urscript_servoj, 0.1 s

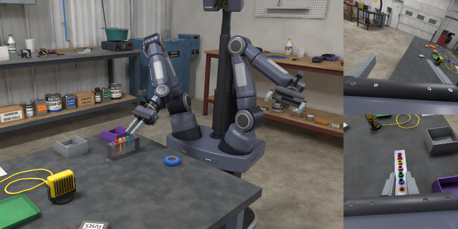R joints -13 18 15 124 77 -45 111, 504 -135 91, 80 -13 -59, -16 -99 0, 21. L joints 78 -38 -13 137 81 81 73, 254 392 255, 99 9 -7, 11 -97 21, 110. Torso joints 353. Base. Camera 1380 692 561, -78 -55 -31, -58 81 2
servoj([-0.2231, 0.3133, 0.2678, 2.1649, 1.3485, -0.7904, 1.9294]) # right
rq_move(205) # right
servoj([1.3658, -0.6688, -0.2287, 2.3876, 1.4184, 1.4091, 1.2776]) # left
rq_move(0) # left
set_torso([0.353])
set_base([0.000, 0.000, 0.0000])

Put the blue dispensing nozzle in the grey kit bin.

servoj([-0.2194, 0.3307, 0.2635, 2.1759, 1.3122, -0.7936, 1.9677]) # right
set_base([0.000, 0.000, 0.0001])
